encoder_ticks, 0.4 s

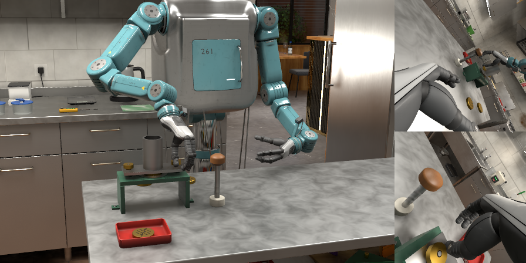R joints 35 45 -47 89 30 -50 23, 539 -307 136, 11 -14 -98, 97 24 8, 40, tips 17 23 124, 21 78 126, 5 78 125. L joints 3 8 -4 63 101 -77 -6, 326 69 97, -37 -92 13, -87 39 31, 96, tips 15 12 123, 21 -106 124, 4 -106 125. Torso joints 514. Base. Camera 1803 -781 556, -90 37 -23, 38 92 1
2442,2562,1518,3065,2391,1476,2311,40,17,23,124,21,78,126,5,78,125,2078,2144,2004,2765,3192,1176,1976,96,15,12,123,21,-106,124,4,-106,125,514,0,0,2048

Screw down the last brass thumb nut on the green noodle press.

2383,2599,1532,3160,2351,1453,2366,48,15,15,124,21,78,126,5,78,125,2080,2144,2005,2763,3192,1175,1976,96,15,12,123,21,-106,124,4,-106,125,514,0,0,2048
